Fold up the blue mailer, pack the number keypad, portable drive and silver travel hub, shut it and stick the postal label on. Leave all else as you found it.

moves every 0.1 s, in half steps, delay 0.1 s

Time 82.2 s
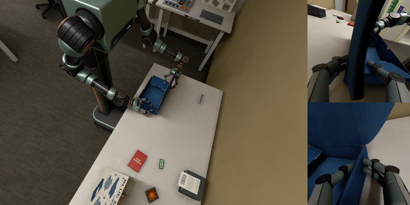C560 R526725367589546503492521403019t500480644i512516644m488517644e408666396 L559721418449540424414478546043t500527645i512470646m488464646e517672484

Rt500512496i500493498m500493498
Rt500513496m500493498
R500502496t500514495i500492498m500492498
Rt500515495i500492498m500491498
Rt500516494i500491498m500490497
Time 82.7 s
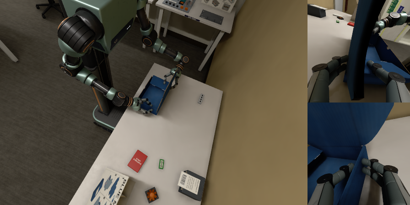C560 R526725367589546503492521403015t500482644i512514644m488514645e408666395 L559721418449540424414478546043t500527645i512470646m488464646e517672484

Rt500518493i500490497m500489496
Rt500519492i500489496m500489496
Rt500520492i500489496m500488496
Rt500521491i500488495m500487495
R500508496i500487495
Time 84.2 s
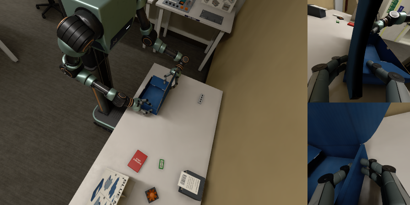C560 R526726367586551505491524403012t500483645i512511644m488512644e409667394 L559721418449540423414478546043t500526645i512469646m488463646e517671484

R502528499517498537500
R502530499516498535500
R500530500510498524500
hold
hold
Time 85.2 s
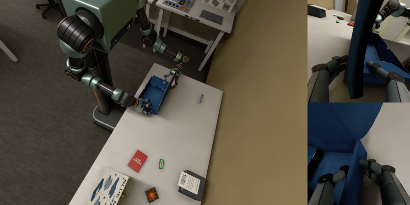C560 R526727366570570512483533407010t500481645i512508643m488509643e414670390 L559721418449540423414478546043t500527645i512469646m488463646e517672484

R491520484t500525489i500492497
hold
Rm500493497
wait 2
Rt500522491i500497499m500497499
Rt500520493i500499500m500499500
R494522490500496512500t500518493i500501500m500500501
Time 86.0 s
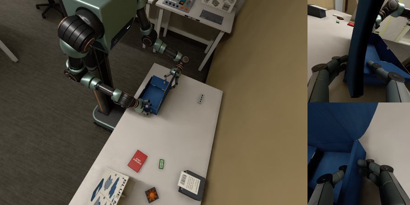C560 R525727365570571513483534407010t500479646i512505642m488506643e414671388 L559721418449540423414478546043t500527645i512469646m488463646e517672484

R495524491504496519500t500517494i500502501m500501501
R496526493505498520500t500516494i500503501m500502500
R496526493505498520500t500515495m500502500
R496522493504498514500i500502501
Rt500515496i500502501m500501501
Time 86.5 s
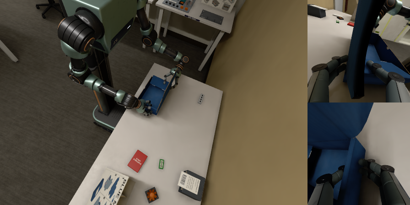C560 R526729365560578517479536409013t500478646i512508643m488508643e419673387 L559721418449540423414478546043t500527645i512469646m488463646e517672484

Rt500514496m500501501
Rm500501501
Rt500517494i500499499m500499499
R493510492t500525490i500493497m500493497
R493506492t500528488i500491496m500490496
hold
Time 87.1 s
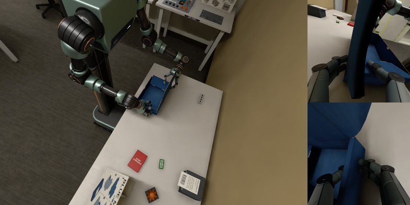C560 R525730365560578517479536409012t500478646i512507643m488507643e419673386 L559721418449540423414478546043t500527645i512469646m488463646e517672484

hold
hold
R495506496493498488500t500525489i500494498m500494497
R494506501487498473500t500524489i500495498
R495506503483498466500t500523490i500495498m500495498
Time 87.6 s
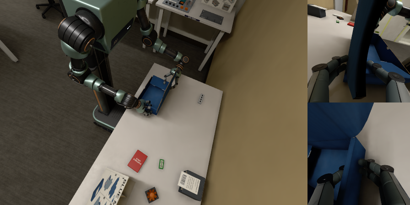C560 R525729366564575515481534408010t500480646i512507643m488507643e418672388 L559721418449540424414478546043t500527645i512469646m488463646e517672484

R495508503484498468500t500522491
R495512503489498481500t500520491
R497518502496498493500i500492496
R497522502
R497526502
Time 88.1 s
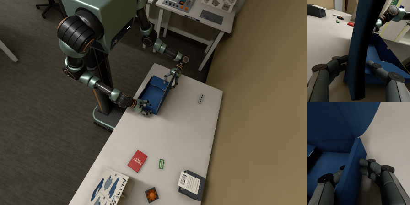C560 R525730366577563508487529405010t500481645i512509644m488509643e412669392 L559721418449540424414478546043t500527645i512469646m488463646e517671484

R497526502i500494498m500494499
Ri500495498
hold
hold
R496524505499496498500m500494498
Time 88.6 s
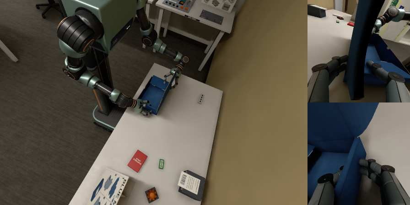C560 R526730366577563508486528405009t500482645i512508643m488509643e412669392 L559721418449540424414478546043t500527645i512469646m488463646e517671484

R496526505497496495500
R496528505496498493500
R495530503496498493500
hold
hold
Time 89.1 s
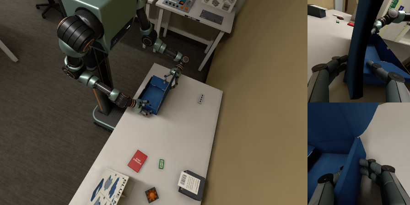C560 R526730366580560505486527405008t500484644i512509643m488509643e411668393 L559721418449540423414478546043t500527645i512469646m488463646e517671484

R495528503498492497500
hold
hold
R496530505496492493500
R494530506493492488500
R494530506494492485500
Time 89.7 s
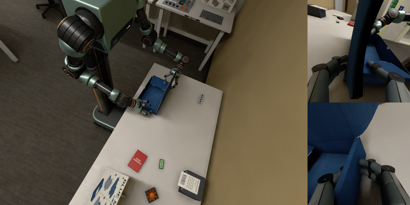C560 R526730366580559505486526405008t500484643i512509643m488509643e411668393 L559721418449540423414478546043t500526645i512469646m488463646e517671484

R493532504494492485500
hold
hold
hold
R496528498497492490500t500511495
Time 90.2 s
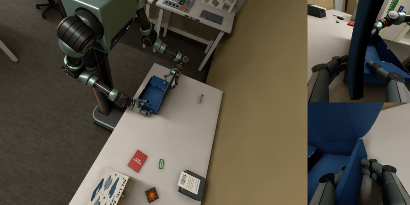C560 R526730367584554504488525404007t500488642i512512644m488513644e410668394 L559721418449540424414478546043t500527645i512469646m488463646e517671484

R500522496495488484500
R503516494494488482500
R505514493494488482500t500510496i500490497m500489497
R505518493
R503526494
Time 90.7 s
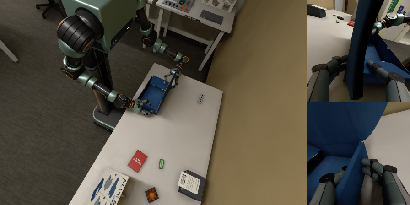C560 R527728366588546506494525403009t500489642i512514645m488515645e410668391 L559721418449540423414478546043t500527645i512469646m488463646e517672484

hold
R502528496497488495500t500509497
hold
R501528495
hold
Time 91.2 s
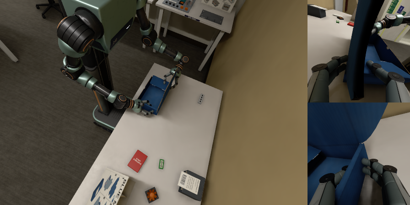C560 R527728366589545506494525403010t500488642i512514645m488515645e410668391 L559721418450540423414478546043t500526645i512469646m488463646e517671484

hold
hold
R500528496501490509500t500508497i500492497m500491497
R497528495506490522500t500506498i500493498m500492498
R494526494509492527500t500505499i500495499m500494499
R494518494510492529500
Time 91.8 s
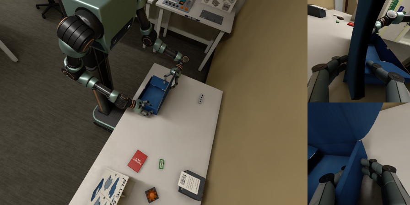C560 R527730366581558508489527404009t500486643i512511644m488512645e411669391 L559721418449540423414478546043t500527645i512469646m488463646e517672484

R493514492514494531500t500506498i500498500m500497499
R492512491514496531500
R492510491509498523500i500501500m500499499
R493508492503498510500i500500499
Ri500500499
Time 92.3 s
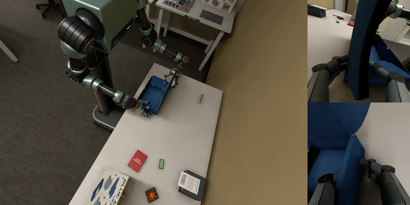C560 R525731365567573513482533407010t500483645i512510644m488510644e416671388 L559721418449540423414478546043t500527645i512470646m488464646e517672485

R495506496t500509497i500499500
Ri500500501
Rt500515494i500496499m500496499
R494504494498498497500t500522490i500490496m500490496
R494504494497498495500
R494504494497498495500t500524489i500491496m500490496
R494506494496498493500
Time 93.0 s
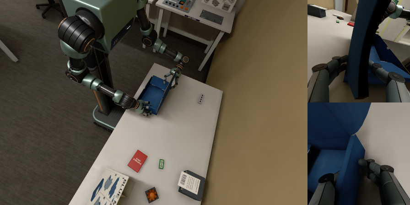C560 R525731365568572513483533407006t500484645i512506643m488507643e415671389 L559721418449540423414478546043t500527645i512470646m488464646e517672484

R497508495495498491500
R497512495494498490500
R499514494496496489500
R501518495496496489500t500523489i500491496
R501520495493496488500
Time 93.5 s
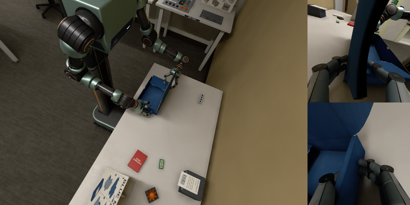C560 R526731365573568510485531406006t500484645i512507643m488507643e414670390 L559721418449540423414478546043t500527645i512469646m488464646e517671484

R501522495493496488500
hold
hold
R501526495
R502530496
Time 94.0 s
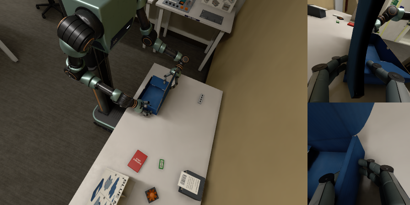C560 R526731365574567507484529406005t500484644i512506643m488507643e413670391 L559721418450540423414478546043t500527645i512469646m488463646e517671484

R504534495
R504536495
R503538498
R504504495501500502500 L506502494501500502500
hold
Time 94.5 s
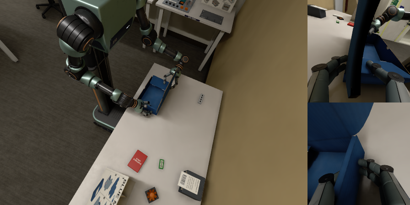C560 R526731365574566506483528406005t500484644i512506643m488506642e414670391 L558721418450540423414479546043t500526645i512468646m488463646e517671484

Lt500491497i500511498m500505499
Lt500491498i500509499m500505500
R497504499 Lt500490498i500509499
R499506498500496496500t500519491i500492497m500491497 L497504502t500493499i500508499m500502500
R499510498500494493500t500516493i500494498m500493498 L497506502t500495499i500507499m500501500
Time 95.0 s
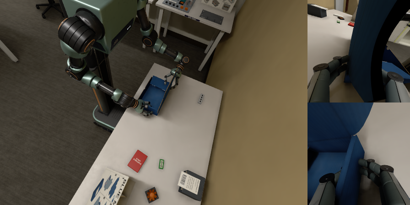C560 R527731365573568506481529406005t500485644i512507643m488508643e414670392 L559721417449539423414477545038t500524645i512472646m488466646e517672484

R499512498498492489500t500514494i500496498m500495498 Lt500497499i500505499m500499500
R502518499498490489500t500512495i500497499m500496499 L497508502t500498500i500504500m500499500
R501520497497488488500t500508497i500497499m500497500 Lt500499500m500498500
R501518497494490482500t500503499i500498500m500498500 Li500504500
R502518499491492477500t500499500i500499500m500499500 Lt500499500m500498500
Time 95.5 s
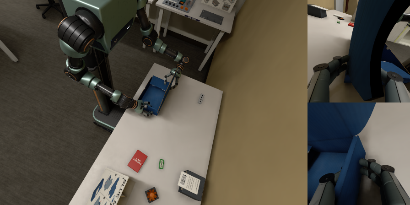C560 R527731365577564508486528405007t500485644i512509644m488509644e413670390 L559721417449539423414477545040t500525645i512471647m488465646e518671484

R500516500490490476500t500498501i500501500m500501500 Li500503499
R498514501489490474500t500497500i500502499m500502499 Lt500499500
R497516502488492472500t500498500i500502499m500502499 Li500502500m500499500
R494518501489494474500 Li500503500
R489522502493496483500m500501500 Lt500497499m500501500
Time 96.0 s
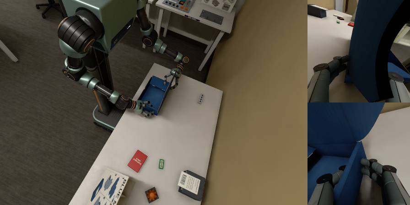C560 R529729364587548505494523403017t500479645i512513644m488513644e411669390 L559721417449539423414477545042t500526646i512472647m488463646e518671484

Li500504499
hold
Rm500499500
R489530502t500501500i500504502m500505502 Lt500495499m500501500
Rt500505498i500501501m500501501 Li500504499
R491532501t500510497i500497500m500497500
R492532502498498497500t500511497i500494499m500494499 Lm500501500
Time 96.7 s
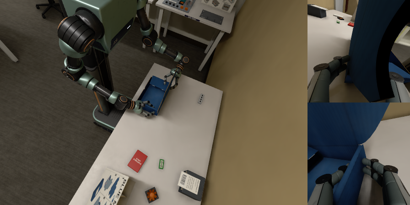C560 R529728364589545505495521402017t500481644i512515645m488515645e411669390 L559721417449539423414477545040t500526645i512472646m488464646e518671484

R493534500 Lt500496499
Li500504500
R495536499t500504499
R496538500i500496498 Lt500497500m500499500
R496538500
Li500503500
Lt500498499m500499500
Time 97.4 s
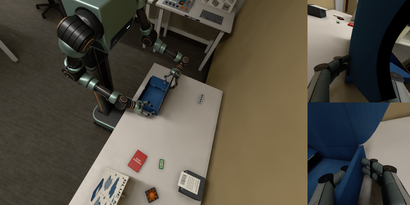C560 R530728364590544504495521402011t500486642i512514645m488514645e411669390 L559721417449539423414477545041t500526646i512472647m488464646e517671484

hold
Li500502499m500499500
R495538499t500506498i500494498m500494498 Li500503499
R494534497t500513494i500488495m500488495 Lt500495499i500504499m500501500
R493530495t500515493i500487494m500487494 Lt500493499i500505499m500503500
R490526492i500487495 Lt500492499i500506499
R492524491m500488495
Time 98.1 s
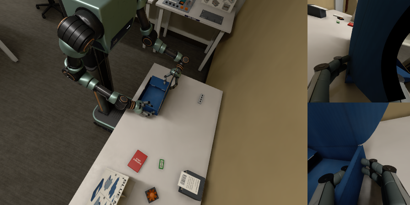C560 R530728364589545504494521402008t500487642i512512644m488512644e411669390 L559721417449539423414477545040t500526645i512473647m488465646e517671484

R492526491 Lt500493499i500505499
R495528491 Lt500495499
R495530491m500490496 Lt500496499i500504500m500499500
R496532493 Lt500497499i500503500m500498500
R497534495
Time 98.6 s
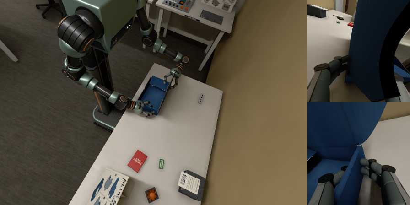C560 R530728364589545503493521403008t500486642i512511644m488511644e411669390 L559721418449539423414477545040t500526646i512472647m488465646e517671484

R497536495 Lm500498500
Lt500498499i500503499
hold
Lt500498500m500499500
Lt500495499i500504499m500501500
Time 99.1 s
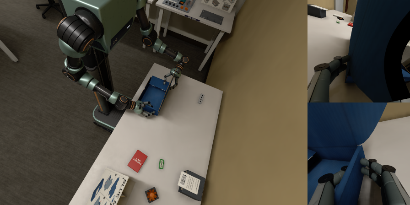C560 R530728364590544504494521402008t500487642i512511644m488511644e412670389 L559721417449539423414477545042t500527646i512473647m488464646e517671484

Rt500513495i500491496m500492497 Lt500492499i500505499m500503500
R493536500499492503500t500509497i500494498m500494498
R491536501501490509500t500507498i500496498m500496499 Lt500493499m500502500
R489540502505492516500t500505499i500497499m500497499 Lt500495499i500504500m500499500
R487544505507496524500t500503499i500498499m500499499 Lt500496499i500503500
R487546505507498528500t500502500i500499500m500499500 Lm500498500
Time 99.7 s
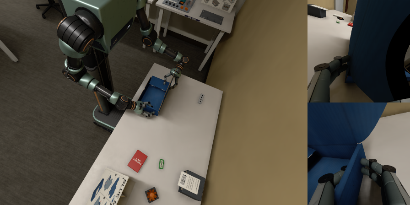C560 R529730364584553506493523403009t500486643i512512644m488512644e413670389 L559721417449539423414477545040t500526646i512473647m488466646e517671484

R487544505508498525500t500505498i500498499m500498499 Lt500497499
R490536503504494511500t500513495i500492497m500492497 Li500502499m500498500
R496530500t500516492i500489495m500489495
Rt500516493
Li500503500
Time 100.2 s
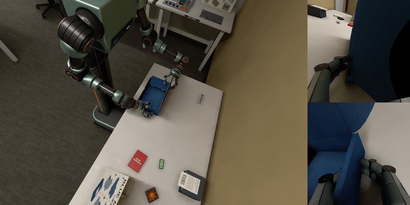C560 R528733364574567507485526405008t500486642i512511644m488511644e415671391 L559721417449539423414477545042t500527646i512473646m488464646e517671484

Lt500494499i500504500m500502500
R495530499 Lt500493499
R495532499 Li500504499
R495534499 Lt500495499
Lt500496499i500503499m500499500
hold
Lt500497499
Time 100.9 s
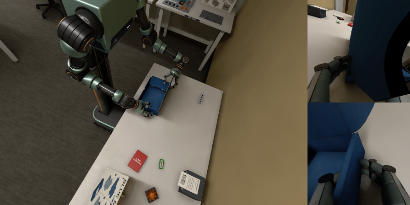C560 R528733364574567506484526405007t500486642i512510643m488511643e416671391 L559721417449539423414477545041t500527646i512473647m488464646e517671484

Li500502500m500499500
R495532499t500511495i500493497m500493497 Lt500497499m500499500
R493524500499490494500t500504498i500498499m500498499
R492512498499490491500t500499500i500501500m500501500 Lm500499500
R492502498500490488500t500499500i500502500m500502500
R492492498497490488500 Lt500495499i500503499m500501500
R492484498497492488500 Lt500493499i500504499m500502500
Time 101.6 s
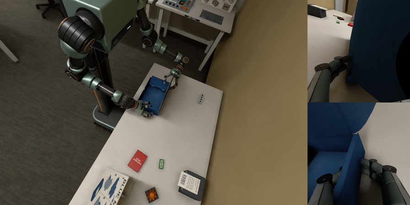C560 R527732364575566507487526404012t500483643i512512644m488512644e414670391 L559721417449539423414477545043t500528646i512474647m488463646e517672484

R495478499499492487500 L500506504t500491498i500504499m500503500
R499478498497492479500
R503482498494492471500t500503499 Lt500492499m500501500
R507484496492490467500 Lt500494499i500502500m500499500
R508482493491490466500t500504498 Lt500495499
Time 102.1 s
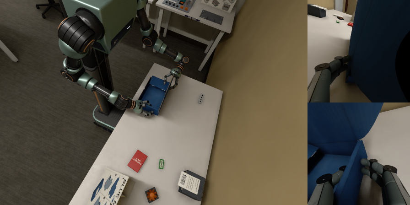C560 R528726364586550511498523403014t500482643i512512644m488513644e409669387 L559721417449539423414477545040t500527646i512474646m488466646e517671484

R506482494491492466500 Li500501500m500498500
R506482494492492467500 Lt500496499
R504488495495496480500t500505498 Lm500498500
R502496496498498492500
Rt500506498 Lt500495499m500499500
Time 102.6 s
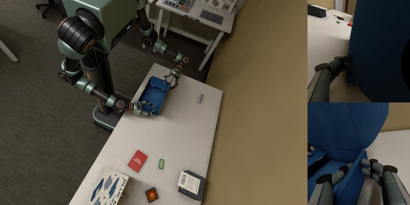C560 R529722364594532513507518402014t500482643i512513644m488514644e408669384 L559721417449539423414477545042t500528646i512474647m488464646e517671484

Ri500499500 Lt500494499i500503499m500501500
R497502499501500502500t500499501i500504502m500504502 Lt500493498m500502500
R497512499502502508500t500503500i500500501m500500501
R497524499503504517500t500509497i500495499m500495499 Lt500493499
R500528500505504520500t500512496i500492497m500492498
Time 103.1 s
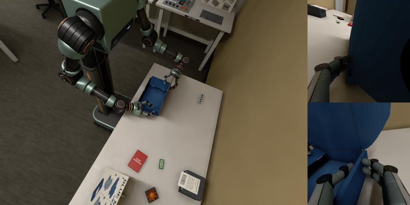C560 R529724363593535512506519402017t500481644i512515645m488515645e409669384 L559721417449539423414477545041t500527645i512474646m488465646e517671484

R498532501506506522500t500512496i500491497m500492498
R494534501505506527500
R490538503506506534500 Lt500496499i500503500m500499500
R490542503507506535500i500496499 Li500503500
R490542503506504534500 Lt500497499i500503500m500498500
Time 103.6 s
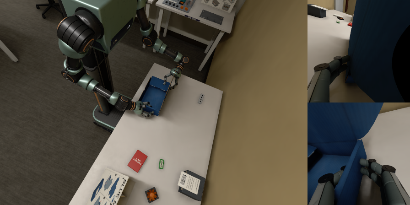C560 R528730364581558508492525404007t500485643i512509643m488510644e412670388 L559721417449539423414477545041t500527646i512473647m488465646e517671484

R491536501503502521500
Li500502499
Lt500497499
hold
Rt500512496i500495499m500494498 Lt500496499i500503499
R497528499t500517492i500491497m500490496 Lt500495499i500504500m500501500
R500532500t500518492i500490497 Lt500494499m500502500
